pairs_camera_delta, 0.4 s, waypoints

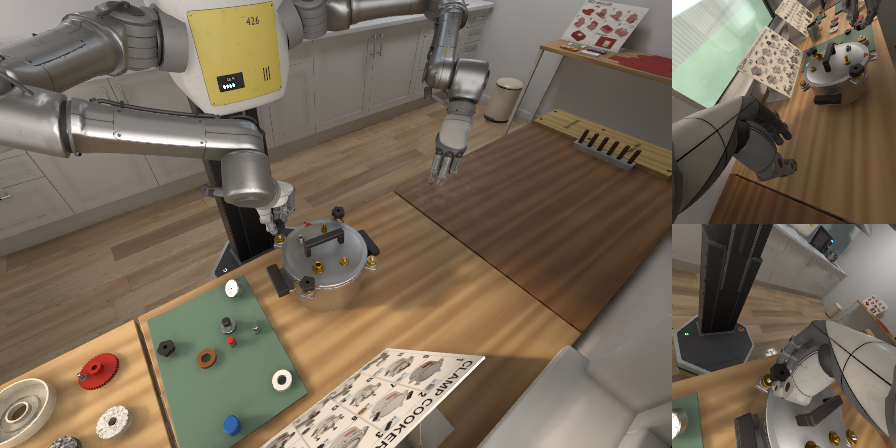R -138 -2 726, -2 71 70, 24 -68 69, 26, tips 15 30 134, 25 73 136, 7 72 135, -11 47 60. L 259 -128 800, -2 71 71, 30 -67 68, 32, tips 15 -27 135, 26 -74 136, 7 -75 136, -11 -43 71. Base. Camera 703, 2 -71 -71

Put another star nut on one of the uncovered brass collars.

R: position x=+0 y=+0 z=+3 rotation rx=+0.2 ry=-0.1 rz=-0.1 grip=-15 thumb thumb_x=+0 thumb_y=+18 thumb_z=-5 index index_x=-1 index_y=-9 index_z=-2 middle middle_x=-1 middle_y=-8 middle_z=-3 ring ring_x=+0 ring_y=+0 ring_z=+0 | L: position x=-1 y=+0 z=-1 rotation rx=-0.1 ry=+0.1 rz=-0.1 grip=-1 thumb thumb_x=+0 thumb_y=+0 thumb_z=+0 middle middle_x=+0 middle_y=+0 middle_z=+0 ring ring_x=+0 ring_y=+0 ring_z=+0 | base forward=+0 left=+0 turn_left=+0.0
